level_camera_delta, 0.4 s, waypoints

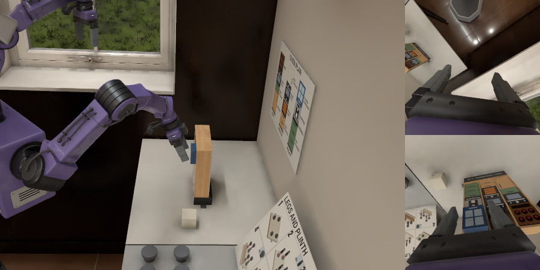R -24 834 1255, 39 92 1, -5 1 100, 71. L -433 504 1533, 0 100 0, -74 0 67, 94. Base. Camera 1069, 3 51 86, 100 -5 0

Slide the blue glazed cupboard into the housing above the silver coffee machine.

R498505500 L500500500 B500500500
